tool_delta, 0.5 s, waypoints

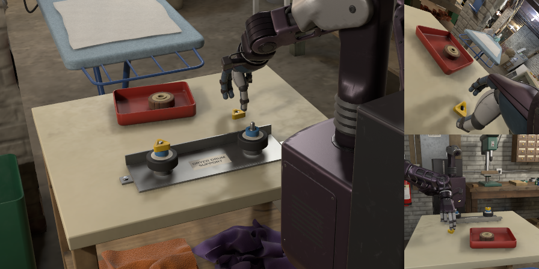R 39 622 1281, -1 100 -1, -43 0 90, 55, tips 13 5 104, 20 73 105, 6 73 105, -8 34 56, -18 33 50. Base. Camera 661, -2 48 88, 100 5 0

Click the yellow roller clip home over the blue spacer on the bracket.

R499500527500500501483t500508500i500492500m500490500l500500500 B500500500
